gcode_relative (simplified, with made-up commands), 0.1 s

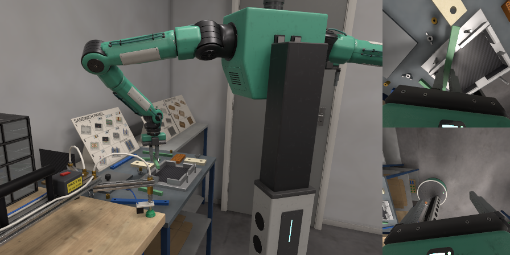R 285 -487 462, 0 0 -100, -35 -94 0, 110. L 324 408 103, -1 -1 -100, 3 -100 1, 13. Base. Camera -882 582 550, 93 -28 -24, -28 -96 2

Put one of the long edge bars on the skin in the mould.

T2 G91 G1 X7.6 Y-7.7 Z-6.2 A0.1 B-0.2 C-9.5 S0.3
